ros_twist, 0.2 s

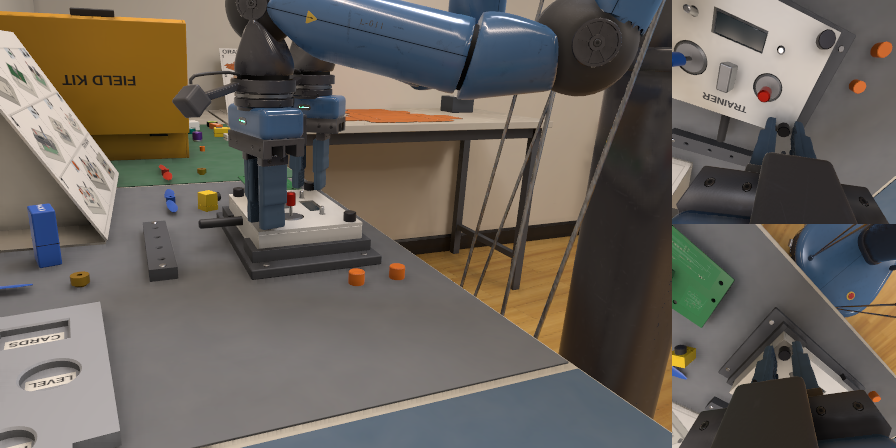R 376 -120 63, 0 0 -100, -86 51 0, 22. L 464 47 63, 0 0 -100, -30 95 0, 22. Base. Camera 543 634 238, -26 -92 -30, -96 26 3

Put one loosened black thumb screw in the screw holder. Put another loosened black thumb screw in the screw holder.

right_twist: {linear: {x: -0.002, y: 0.000, z: -0.002}, angular: {x: 0.00, y: 0.00, z: -1.91}}
right_gripper: {position: 0.007}
left_twist: {linear: {x: 0.000, y: 0.000, z: -0.003}, angular: {x: 0.00, y: 0.00, z: -1.87}}
left_gripper: {position: 0.008}
cmd_vel: {linear: {x: 0.000, y: 0.000}, angular: {z: 0.00}}
